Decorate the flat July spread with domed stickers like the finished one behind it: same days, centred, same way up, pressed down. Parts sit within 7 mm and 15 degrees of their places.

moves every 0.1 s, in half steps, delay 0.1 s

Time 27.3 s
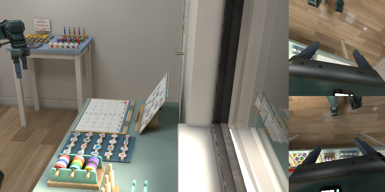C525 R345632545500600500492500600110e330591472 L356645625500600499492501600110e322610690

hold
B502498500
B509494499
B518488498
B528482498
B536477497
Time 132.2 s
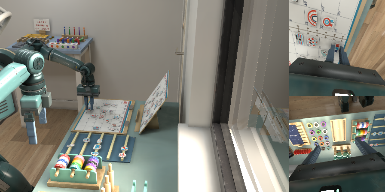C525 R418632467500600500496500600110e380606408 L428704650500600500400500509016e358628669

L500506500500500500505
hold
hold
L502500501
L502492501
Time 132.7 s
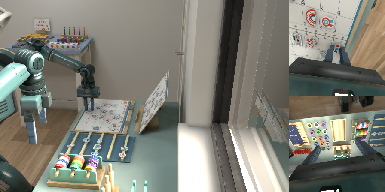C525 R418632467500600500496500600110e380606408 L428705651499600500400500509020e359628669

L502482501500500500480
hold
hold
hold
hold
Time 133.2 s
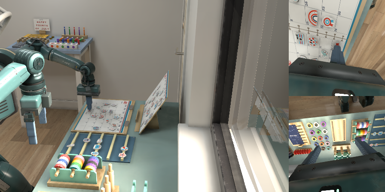C525 R418632467500600500496500600110e380606408 L428703651500600500400500509000e358628669

L500508500
L500516500
L500520500
L500520500
L500522500
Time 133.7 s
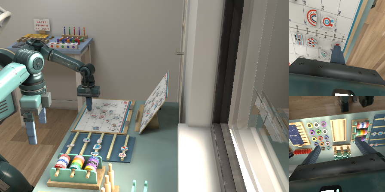C525 R418632467500600500496500600110e380606408 L428705651500600500400500509000e359628669

L500520500
L500502500
L502484497500500500540
L510476478500500500540
L524478454501498498539e531488497
L538484427500496500500e559484489
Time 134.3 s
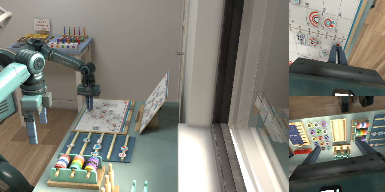C525 R418632467500600500496500600110e380607408 L429702649500600500400500509011e359628669

L548486410500496500500e575486480
L550484402500496500500e581488474
L550484402e585486467
L550486402500496500500
L550490402
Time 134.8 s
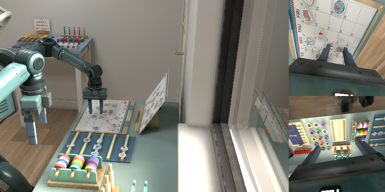C525 R418632467500600500496500600110e380607408 L441698626500600500400500506041e379624663

L551492400498496499500
L551494400498496499500
L551496400500496500500
L553498401
L552502403501496498500e568496424
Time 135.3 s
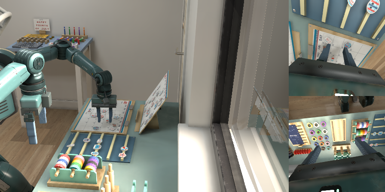C525 R418632467500600500496500600110e380607408 L455696599499600500400499503041e401623648

L552504403499496497500
L553504401
L551506400500498500500
L551508400500496500500
L551510405499496497500
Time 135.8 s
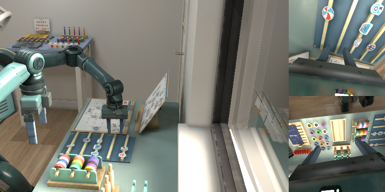C525 R418632467500600500496500600110e380606408 L468697573499600500400499500041e418625625

L542508421499496497500
L532506440
L518504469500498500500
hold
hold
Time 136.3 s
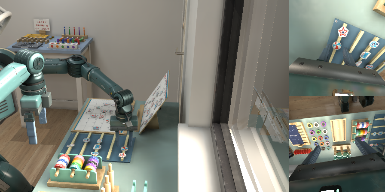C525 R418632467500600500496500600110e380606408 L478699554499600500400499497041e424629604

hold
L500512500
L500524500
L500522500
L499512502
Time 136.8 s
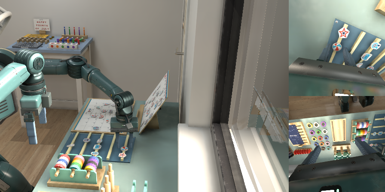C525 R418632467500600500496500600110e380606408 L478701554499600500400499496041e424630604

hold
L500502500
hold
L500500500500500500486
hold
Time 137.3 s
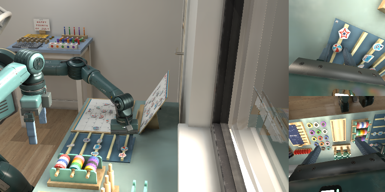C525 R418632467500600500496500600110e380606408 L478703554500600500400500496041e424631604

L500500500
hold
L500494500500500500496
L500484500
L493478512
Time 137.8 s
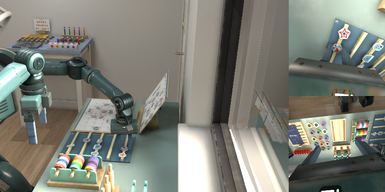C525 R419632467500600500496500600110e380606408 L478702554499600500400499496030e424631604

L481484530
L466488557
L452488577
L444488588
L443490590e456478595
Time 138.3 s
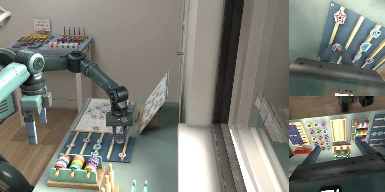C525 R419632467500600500496500600110e380606408 L471698565500600500400500496030e421627618

L442494591
L442496591
L442502591
L445504591
L445508591
